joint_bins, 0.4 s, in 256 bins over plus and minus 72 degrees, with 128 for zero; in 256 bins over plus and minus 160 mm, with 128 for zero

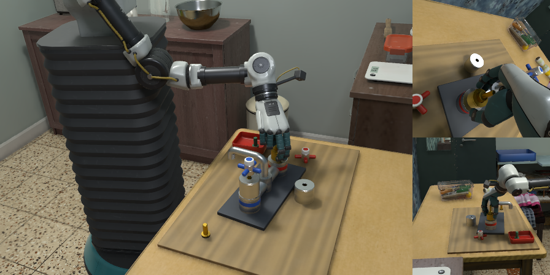R joints 24 -3 68 -37 -81 76, 521 -302 88, 0 2 -100, 30 -95 -2, 42, tips 15 18 124, 24 75 125, 7 75 125, -10 40 66, -21 39 60. Torso joints 410. Base. Camera 512 -1253 682, -16 85 -50, 99 15 -7

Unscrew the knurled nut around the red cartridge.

159 129 77 138 101 201 113 128 128 128 128 128 128 128 128 128 128 128 128 128 128 128 128 128 128 128
